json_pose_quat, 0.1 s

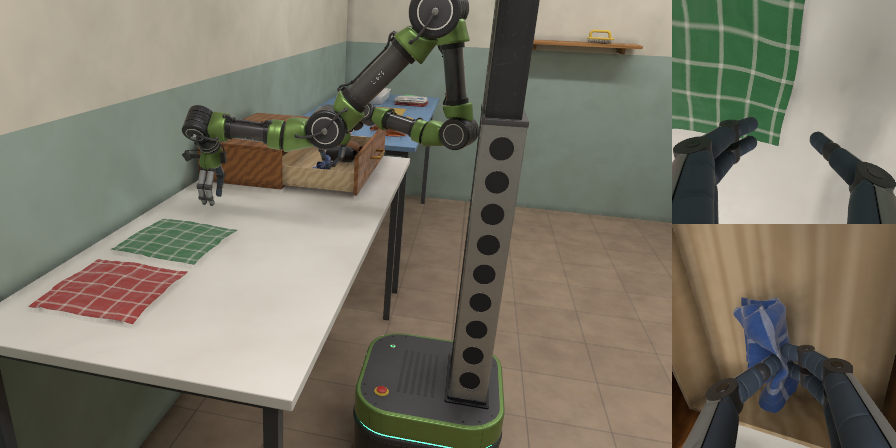R 456 -310 79, 30 0 -95, -95 0 -30, 0, tips 0 -9 146, 12 5 147, -12 6 147. L 671 212 100, 1 0 -100, 0 -100 0, 57, tips 0 37 146, 12 -36 147, -12 -37 147. Base. Camera -18 1650 642, 20 -91 -37, -97 -23 3
{"right": {"position": [0.456, -0.310, 0.079], "rotation": [0.108, -0.699, 0.699, -0.109], "gripper": 0.000, "thumb": [0.000, -0.009, 0.146], "index": [0.012, 0.005, 0.147], "middle": [-0.012, 0.006, 0.147]}, "left": {"position": [0.671, 0.212, 0.100], "rotation": [0.000, -1.000, -0.002, -0.004], "gripper": 0.057, "thumb": [0.000, 0.037, 0.146], "index": [0.012, -0.036, 0.147], "middle": [-0.012, -0.037, 0.147]}, "base": [0.000, 0.000, 0.000]}

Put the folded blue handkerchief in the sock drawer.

{"right": {"position": [0.453, -0.310, 0.078], "rotation": [0.097, -0.700, 0.700, -0.098], "thumb": [0.000, 0.001, 0.141], "index": [0.012, -0.004, 0.143], "middle": [-0.012, -0.003, 0.143]}}
